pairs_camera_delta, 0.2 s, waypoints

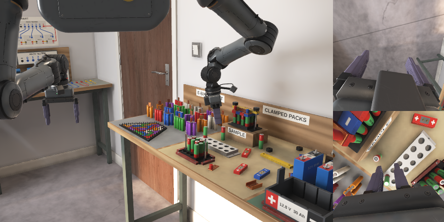R 229 40 1389, 19 95 25, -8 27 -96, 29. L -388 34 1167, 2 96 27, 98 -7 17, 94. Base. Camera 523, -2 -96 -27

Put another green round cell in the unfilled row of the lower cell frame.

R: position x=+21 y=+2 z=+32 rotation rx=+0.1 ry=+6.2 rz=-0.4 | L: position x=+0 y=-1 z=+0 rotation rx=+0.0 ry=+0.0 rz=+0.0
